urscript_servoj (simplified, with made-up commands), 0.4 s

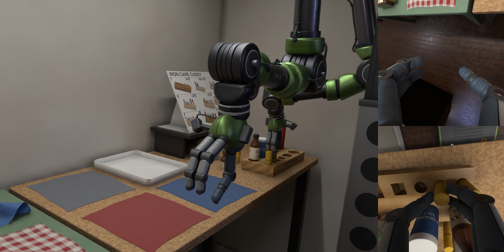R joints -12 -23 100 -38 -88 -73, 285 -246 890, -2 1 -100, 1 100 1, 16, tips 0 -18 145, 12 15 146, -12 15 146. L joints 88 -16 115 0 -107 0, 93 553 1002, 2 52 -86, -3 -86 -52, 60, tips 0 39 145, 12 -38 146, -12 -38 146. Torso joints 845. Base. Camera -210 1039 1226, 58 -79 -19, -80 -60 6
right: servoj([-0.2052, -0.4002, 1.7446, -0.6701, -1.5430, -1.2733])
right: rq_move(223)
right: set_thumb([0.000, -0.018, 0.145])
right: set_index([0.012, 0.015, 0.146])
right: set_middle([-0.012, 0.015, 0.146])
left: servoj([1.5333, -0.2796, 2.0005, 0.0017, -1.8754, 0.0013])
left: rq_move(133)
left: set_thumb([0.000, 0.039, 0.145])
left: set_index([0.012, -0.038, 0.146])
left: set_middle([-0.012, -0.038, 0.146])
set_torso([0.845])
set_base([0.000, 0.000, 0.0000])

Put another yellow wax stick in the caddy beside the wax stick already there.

right: servoj([-0.1940, -0.3999, 1.7411, -0.6724, -1.5339, -1.2798])
right: rq_move(212)
right: set_thumb([0.000, -0.020, 0.145])
right: set_index([0.012, 0.019, 0.146])
right: set_middle([-0.012, 0.018, 0.147])
left: rq_move(132)
left: set_thumb([0.000, 0.040, 0.145])
